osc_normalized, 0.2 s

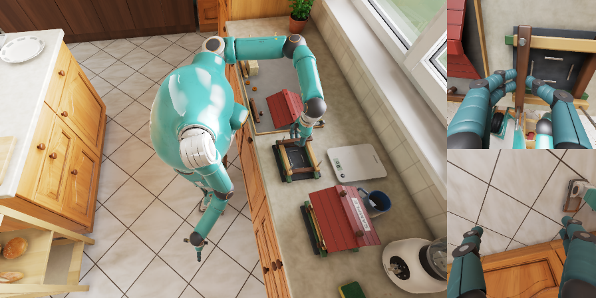R 2 -435 414, 1 0 -100, 0 100 0, 126, tips 0 -75 146, 12 74 147, -12 74 147. L 416 -49 984, -2 8 -100, 24 -97 -8, 12, tips 0 14 145, 12 -15 146, -12 -15 146. Base. Camera 149 -631 1866, -4 50 -86, 100 8 0

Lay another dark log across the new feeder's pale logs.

[0.000, 0.000, 0.000, 0.000, 0.000, 0.000, -1.00, 0.000, 0.000, 0.000, 0.000, 0.000, 0.000, 0.000, 0.000, 0.000, 0.002, -0.001, -0.009, 0.000, 0.000, 0.000, 1.00, 0.000, 0.070, 0.041, 0.000, -0.061, 0.036, 0.000, -0.060, 0.029, 0.000, 0.000, 0.000]
